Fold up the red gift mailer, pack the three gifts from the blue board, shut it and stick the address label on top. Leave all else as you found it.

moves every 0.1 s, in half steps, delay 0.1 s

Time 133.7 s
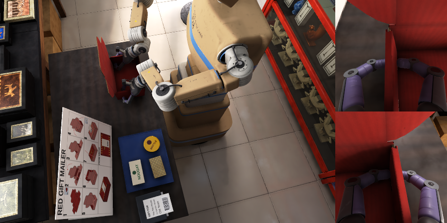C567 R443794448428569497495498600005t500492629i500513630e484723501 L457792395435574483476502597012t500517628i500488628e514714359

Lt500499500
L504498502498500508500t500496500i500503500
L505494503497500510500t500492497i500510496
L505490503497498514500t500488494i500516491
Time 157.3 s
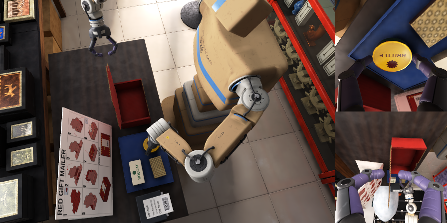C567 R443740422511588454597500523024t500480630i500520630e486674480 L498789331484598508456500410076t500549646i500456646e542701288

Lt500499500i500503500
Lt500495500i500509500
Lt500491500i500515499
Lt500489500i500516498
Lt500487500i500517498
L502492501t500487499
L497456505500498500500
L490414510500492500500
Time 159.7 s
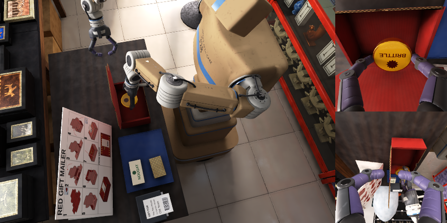C567 R443740422511588454597500523024t500480630i500520630e486674480 L471766380483598496524500403073t500548646i500458647e518680347

hold
L503498495
hold
hold
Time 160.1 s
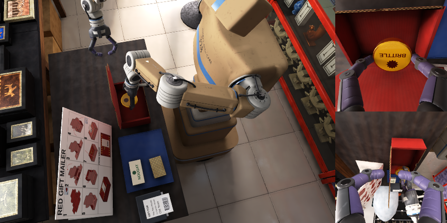C567 R443740422511588454597500523024t500480630i500520630e486674480 L470766380483598496524500403073t500548646i500458647e518680346

hold
L504540500
L504582500
L504596497
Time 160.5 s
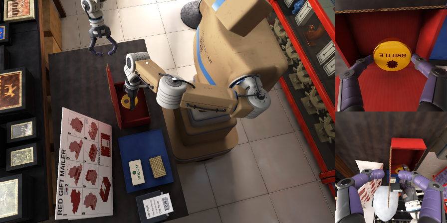C567 R443740422511588454597500523024t500480630i500520630e486674480 L471772380483598496524500403073t500548646i500458647e518682346

L504582497
L503562499
L504548500
L504524497
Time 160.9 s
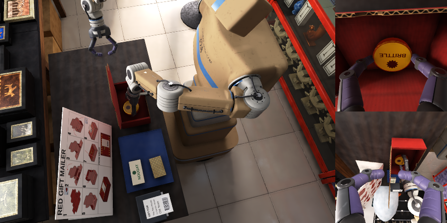C567 R443740422511588454597500523024t500480630i500520630e486674480 L470788380483598496524500403073t500548646i500458647e517694349

L504508497
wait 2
Lt500491500i500513499
Lt500497500i500505500
Lt500501500i500499500
Lt500503500i500497500
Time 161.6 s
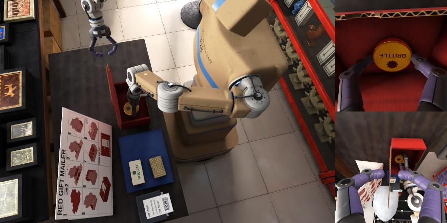C567 R443740422511588454597500523024t500480630i500520630e486674480 L471790380483598496524500403074t500548646i500458647e517697349

Lt500505500i500495500
Lt500512500i500486500
Lt500507500
Lt500503500i500492500
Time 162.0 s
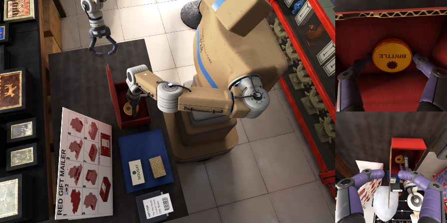C567 R443740422511588454597500523024t500480630i500520630e486674480 L471791380483598496524500403086t500554646i500452647e517697349

Lt500498500
L503496499
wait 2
L504488497
L504450497
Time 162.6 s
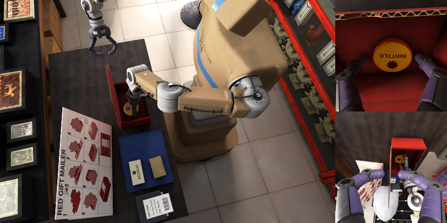C567 R443740422511588454597500523024t500480630i500520630e486674480 L471791380483598496524500403096t500557646i500444647e517697350

L505410496
L508394486500506500500
L513400468499514497500e503428456
L524432436499530497500e510440423
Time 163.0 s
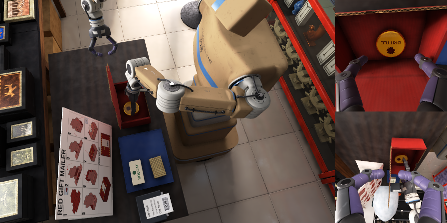C567 R443740422511588454597500523024t500480630i500520630e486674480 L471774379482598497521500402096t500557646i500444647e517687345

L536466406499544497500e518458393
L542490391501552498500
L540492390501554498500
L542496391499554497500
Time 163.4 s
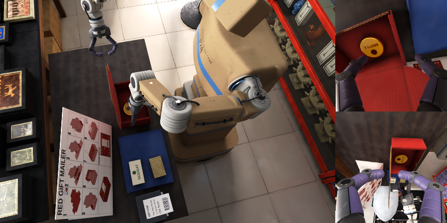C567 R443740422511588454597500523024t500480630i500520630e486674480 L478767360483598502490500401096t500557646i500444647e521677324

L545498390499556497500
L546504395501556498500
L548510396500558500500e560498416
L551518398498558499500e560498428
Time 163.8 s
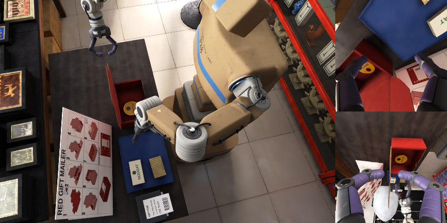C567 R443740422511588454597500523024t500480630i500520630e486674480 L486768338485599509452500412096t500557646i500444647e532675302

L553522399498560499500e561506435
L555528405498560499500e558526440
L554528406500562500500e559540443
L556530406500562500500e556538451
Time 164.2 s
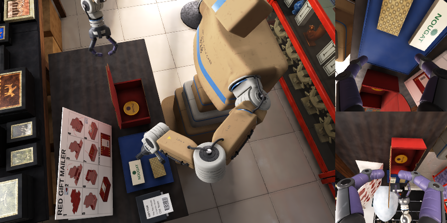C567 R443740422511588454597500523024t500480630i500520630e486674480 L497773317490599513420500440096t500557646i500444647e545677287

L553528413502556501500e550534463
L534518446500536500500e528522479
L516506479e509516491
L502496501497504501500e495502502
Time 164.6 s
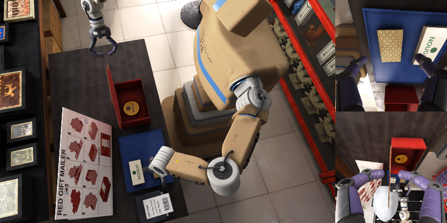C567 R444740422511588454597500523024t500480630i500520630e486674480 L506779303495598517405500469096t500557646i500444647e556684278

Le494500503
hold
hold
hold
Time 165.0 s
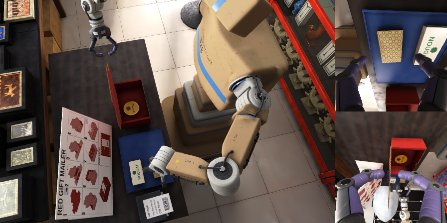C567 R443740422511588454597500523024t500480630i500520630e486674480 L506778303495598517405500469096t500557646i500444647e557684278

hold
hold
L500496504
hold
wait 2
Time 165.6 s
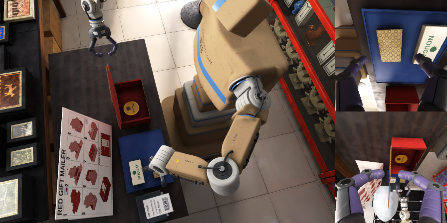C567 R443740422511588454597500523024t500480630i500520630e486674480 L505778303495598517405500469096t500557646i500444647e556684278

L503508504t500495500i500504500
L503518504
L504524502i500504500
L502524501t500498500i500504500
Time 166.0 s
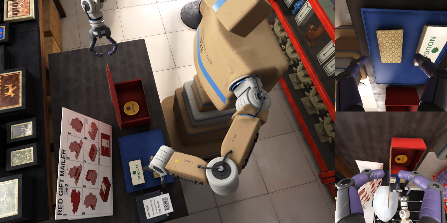C567 R443740422511588454597500523024t500480630i500520630e486674480 L506780303495598517405500469090t500553646i500446647e556685278

L503524504i500504500
L501522503500498500500t500503500i500504500
L504522502i500505500
L501522503i500505500
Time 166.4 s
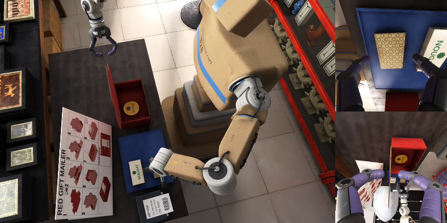C567 R443740422511588454597500523024t500480630i500520630e486674480 L506786303495598517405500469085t500552646i500450647e555688279

L503512504i500505500
L502502501i500505500
Li500505500
Li500505500
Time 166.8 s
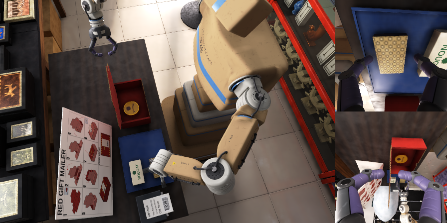C567 R443740422511588454597500523024t500480630i500520630e486674480 L506789304495598517405500469082t500555646i500456647e554690279

Li500505500
Li500505500
Li500505500
Li500505500
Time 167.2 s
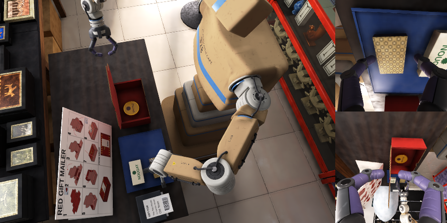C567 R443740422511588454597500523024t500480630i500520630e486674480 L506789303495598517405500469077t500555646i500461647e554690279

Li500505500
Li500505500
Li500505500
Li500505500
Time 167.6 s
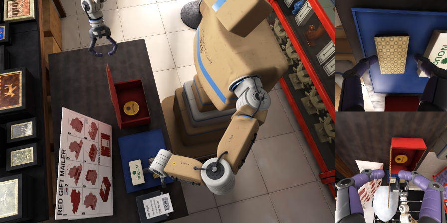C567 R443740422511588454597500523024t500480630i500520630e486674480 L506789303495598517405500469072t500555646i500466647e554690279

Li500505500
Li500506500
Li500506500
Li500506500
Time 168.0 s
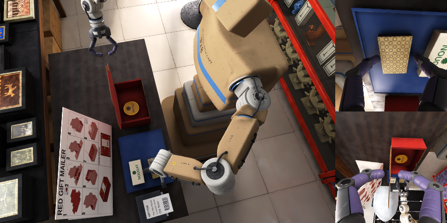C567 R443740422511588454597500523024t500480630i500520630e486674480 L506789303495598517405500469067t500555646i500471647e554690279

Li500506499
Li500506499
Li500506500
Li500505500
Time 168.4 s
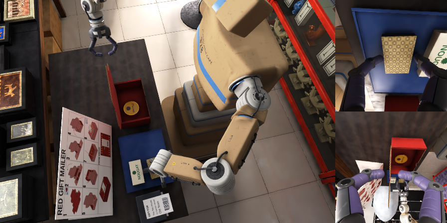C567 R443740422511588454597500523024t500480630i500520630e486674480 L506789303495598517405500469061t500555646i500478647e554690279

Li500505500
Li500505500
Lt500494500i500501499
Lt500489500i500506498
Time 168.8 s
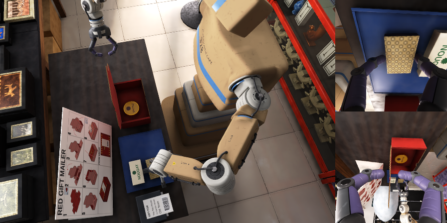C567 R443740422511588454597500523024t500480630i500520630e486674480 L506789303495598517405500469056t500555646i500482647e554690279

Lt500485500i500511495
Lt500486500i500517494
Lt500488500i500517493
L499468506500498500500
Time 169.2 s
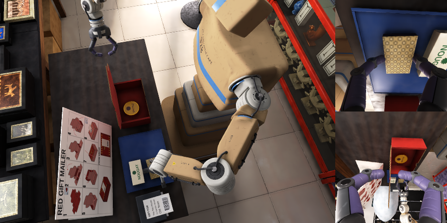C567 R443740422511588454597500523024t500480630i500520630e486674480 L506789303495598517405500469053t500551646i500481647e554690279

L494426515500492500500i500516494
L482410538498478499500
L465424568498460499500e465464526
L451448589498446499500e440474542
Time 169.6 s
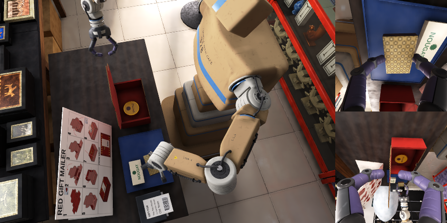C567 R444740422511588454597500523024t500480630i500520630e486674480 L503776308493599515409500458053t500551646i500482647e555685279

L446460598498440499500
L448464599500440500500
L448470604502438501500
L449474605502438501500
